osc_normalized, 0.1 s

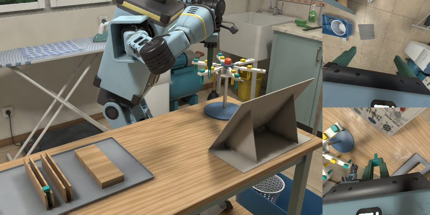R 368 -283 338, 0 0 -100, 11 -99 0, 17. L 162 539 238, 0 0 -100, -77 64 0, 110. Base. Camera 556 -1627 770, -25 87 -42, 96 27 0

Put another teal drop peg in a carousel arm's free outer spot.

[0.111, 0.135, 0.032, -0.001, -0.003, -0.048, 0.84, 0.000, 0.000, 0.000, 0.000, 0.000, 0.000, -1.00, 0.000, 0.000, 0.000]
